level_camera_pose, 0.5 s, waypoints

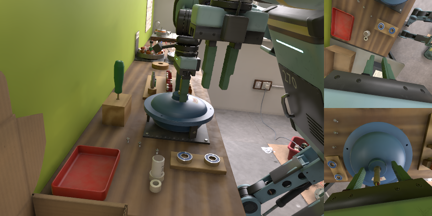R 84 272 720, 0 100 0, -11 0 99, 75. L 107 130 416, -1 100 1, 100 1 9, 22. Base. Camera 387, 4 42 91, 100 -9 0
R521568430500600500489500599075 L527532354499600501600501509022 B500500500

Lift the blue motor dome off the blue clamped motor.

R521568430500600499489501599038 L527532354499600501599501510022
